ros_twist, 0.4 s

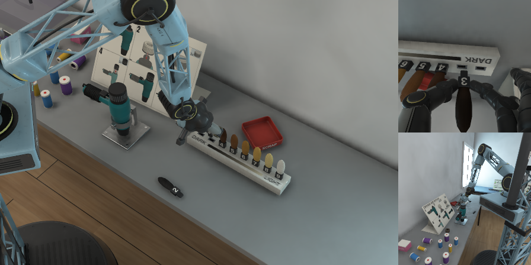R 686 109 88, 44 27 -86, -62 78 -7, 18, tips 0 -23 176, 30 94 176, 0 18 178, -30 102 174. Base. Camera 343 -1031 1456, 17 63 -76, 97 -25 1

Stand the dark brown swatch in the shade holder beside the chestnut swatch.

twist: {linear: {x: 0.000, y: -0.005, z: -0.011}, angular: {x: 0.00, y: -0.07, z: -0.05}}
gripper: {position: 0.003}
thumb: {thumb_x: 0.000, thumb_y: 0.000, thumb_z: 0.000}
index: {index_x: 0.000, index_y: 0.000, index_z: 0.000}
middle: {middle_x: 0.000, middle_y: 0.000, middle_z: 0.000}
ring: {ring_x: 0.000, ring_y: 0.000, ring_z: 0.000}
cmd_vel: {linear: {x: 0.000, y: 0.000}, angular: {z: 0.000}}
